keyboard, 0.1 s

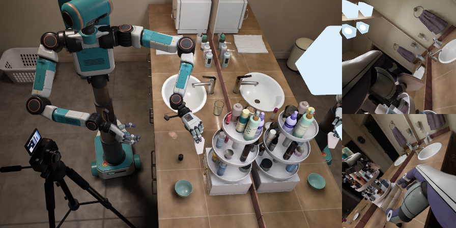R -138 1219 909, 88 29 37, 38 5 -93, 63, tips 15 8 122, 21 87 123, 4 87 123, -12 87 119, -27 88 105. L 179 1156 824, 48 77 -43, -28 60 75, 9, tips 15 -35 122, 24 -60 122, 6 -59 123, -8 -28 64, -17 -31 56. Camera 1602, 3 76 65, 100 -4 0

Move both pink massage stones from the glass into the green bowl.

L> a6 f23 s3 k1 l1 x9
